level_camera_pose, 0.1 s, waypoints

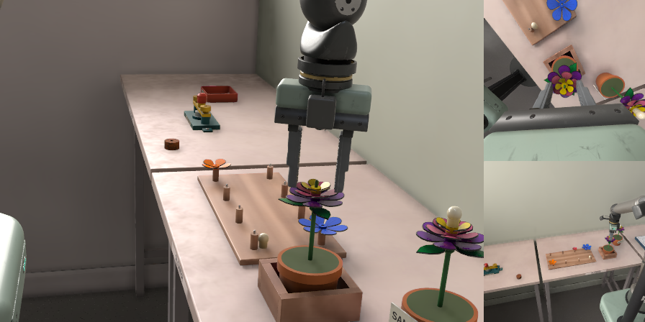R 106 284 781, -1 100 0, 98 1 -18, 47. Camera 1312, 1 32 95, 100 -4 0
R527571445499600500598501482047

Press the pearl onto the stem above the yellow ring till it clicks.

R526568445499600500598501481044
